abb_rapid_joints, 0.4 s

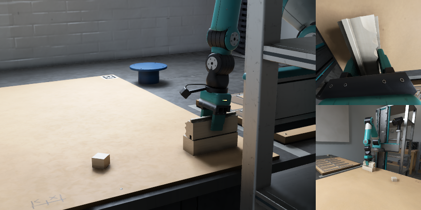R joints -15 45 135 -8 -1 -74, 527 19 61, -1 14 -99, 100 0 -1, 47. Torso joints 724. Camera -495 728 481, 85 -44 -28, -46 -89 -1
MoveAbsJ [-15.4,44.7,134.6,-7.8,-1.1,-74.4], vmax, fine, tool0;
g_MoveTo 46.8;
Set_torso [723.8];

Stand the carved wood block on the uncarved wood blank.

MoveAbsJ [-15.2,45.2,134.6,-7.9,-2.0,-74.7], vmax, fine, tool0;
g_MoveTo 85.2;
